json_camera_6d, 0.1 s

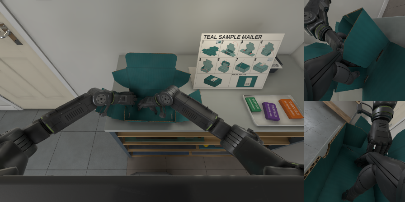R -23 55 711, -1 54 84, -95 -26 15, 79, tips 10 -6 103, 18 88 104, 4 85 106, -10 88 102, -24 87 86. L -114 3 719, 9 3 100, -100 -3 9, 0, tips 16 -39 101, 19 -49 105, 3 -47 104, -10 -45 101, -24 -45 92. Base. Head 0 57. Camera 646, 0 -54 -84
{"right": {"position": [-0.023, 0.055, 0.711], "rotation": [-0.300, 0.804, -0.513, -0.954, -0.258, 0.152], "gripper": 0.079, "thumb": [0.010, -0.006, 0.103], "index": [0.018, 0.088, 0.104], "middle": [0.004, 0.085, 0.106], "ring": [-0.010, 0.088, 0.102], "little": [-0.024, 0.087, 0.086]}, "left": {"position": [-0.114, 0.003, 0.719], "rotation": [-0.032, 0.999, -0.023, -0.995, -0.029, 0.091], "gripper": 0.000, "thumb": [0.016, -0.039, 0.101], "index": [0.019, -0.049, 0.105], "middle": [0.003, -0.047, 0.104], "ring": [-0.010, -0.045, 0.101], "little": [-0.024, -0.045, 0.092]}, "base": [0.000, 0.000, 0.000], "head": [-0.001, 1.000]}

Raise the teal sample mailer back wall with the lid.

{"right": {"position": [-0.008, 0.027, 0.648], "rotation": [-0.436, 0.774, -0.459, -0.897, -0.418, 0.146], "gripper": 0.069, "thumb": [0.012, 0.000, 0.105], "index": [0.018, 0.081, 0.105], "middle": [0.004, 0.081, 0.105], "ring": [-0.010, 0.081, 0.102], "little": [-0.024, 0.081, 0.089]}, "left": {"position": [-0.113, 0.005, 0.721], "rotation": [-0.034, 0.999, -0.027, -0.996, -0.031, 0.089], "gripper": 0.000, "thumb": [0.020, -0.062, 0.087], "index": [0.016, -0.029, 0.095], "middle": [0.003, -0.043, 0.102], "ring": [-0.010, -0.044, 0.101], "little": [-0.023, -0.046, 0.091]}, "base": [0.000, 0.000, 0.000], "head": [0.000, 1.000]}
